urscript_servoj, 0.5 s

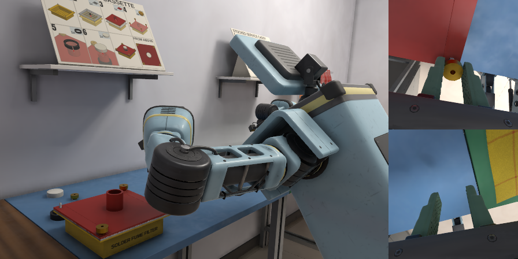R joints 132 51 -87 130 -80 94 -96, 397 -199 91, 0 -1 -100, -9 -100 1, 35. L joints -15 92 64 134 101 -100 46, 345 385 103, 0 0 -100, -1 -100 0, 24. Torso joints 304. Base. Camera -242 947 410, 66 -74 -15, -74 -67 4
servoj([2.3071, 0.8925, -1.5253, 2.2620, -1.3932, 1.6441, -1.6781]) # right
rq_move(173) # right
servoj([-0.2630, 1.5997, 1.1157, 2.3466, 1.7694, -1.7477, 0.8102]) # left
rq_move(198) # left
set_torso([0.304])
set_base([0.000, 0.000, 0.0000])

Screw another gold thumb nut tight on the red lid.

servoj([-0.2679, 1.5975, 1.1091, 2.3486, 1.7607, -1.7406, 0.8090]) # left
rq_move(211) # left
